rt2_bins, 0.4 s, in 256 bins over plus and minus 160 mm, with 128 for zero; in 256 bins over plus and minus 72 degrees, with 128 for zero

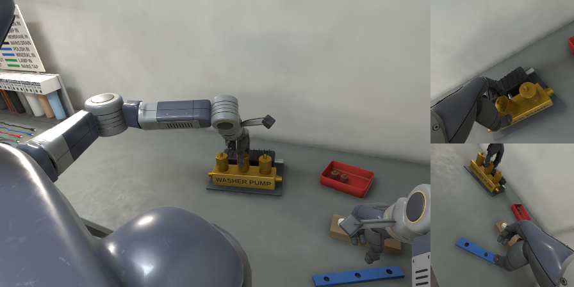R 447 -340 96, 0 0 -100, 84 54 0, 28, tips 15 26 125, 24 68 126, 7 69 126, -10 41 66, -22 39 59. L 617 26 108, 0 -1 -100, -94 -35 0, 43, tips 15 -18 124, 24 -75 125, 7 -76 125, -10 -40 65, -21 -39 59. Base. Camera -1 -334 594, 69 51 -51, 54 -84 -11

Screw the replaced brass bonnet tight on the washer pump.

0 128 128 128 128 128 128 182 128 128 128 128 128 128 128 128 128 128 128 128 128 128 128 129 128 128 128 128 204 170 128 123 128 128 131 128 128 133 128 128 128 128 128 128 128 128 128 128
